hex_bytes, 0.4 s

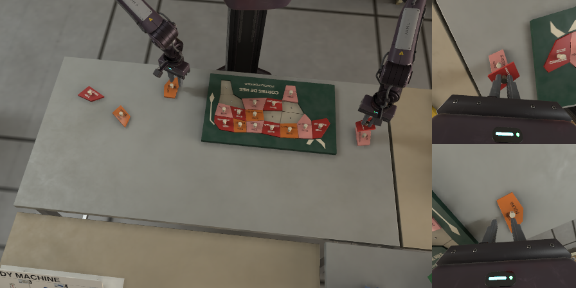R -145 1288 913, 1 100 0, -86 1 51, 30. L 565 1260 714, 0 100 0, -90 0 43, 12. Base. Camera 1345, 1 90 44, 100 -1 0

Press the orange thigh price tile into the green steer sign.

8498F084980C7EA764B9A8057FC805800800800FF2800800800
